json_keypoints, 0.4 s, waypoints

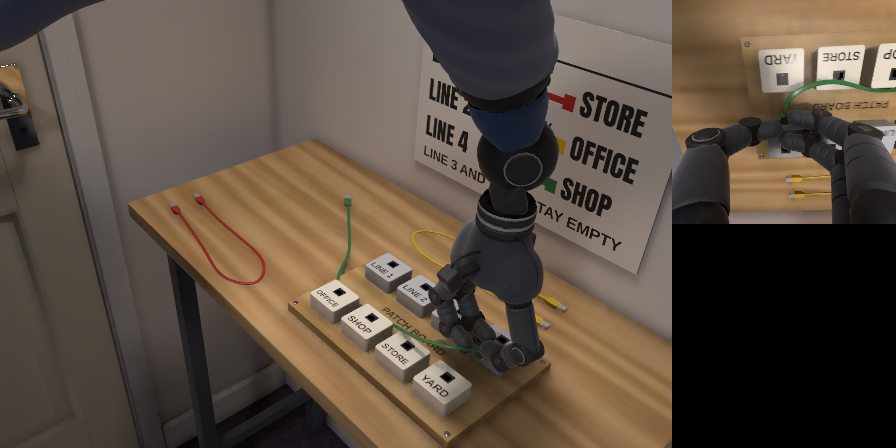R 387 -858 49, -1 0 -100, 72 69 0, 1, tips 0 -14 158, 15 14 160, -15 7 158. Base. Camera -202 -790 605, 82 15 -55, 19 -98 1
{"arm": {"points": [387.9, -859.0, 169.1, 378.9, -865.8, 49.2, 394.2, -851.1, 49.1], "thumb": [0.0, -13.5, 158.3], "index": [15.2, 13.6, 160.1], "middle": [-15.2, 6.8, 158.2]}, "base": [0.0, 0.0, 0.000]}

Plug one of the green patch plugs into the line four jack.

{"arm": {"points": [388.7, -859.3, 167.2, 379.8, -865.5, 47.3, 394.8, -851.6, 47.2], "thumb": [0.0, -8.5, 155.3], "index": [15.2, 5.6, 156.1], "middle": [-15.2, 6.5, 158.0]}, "base": [0.0, 0.1, 0.000]}
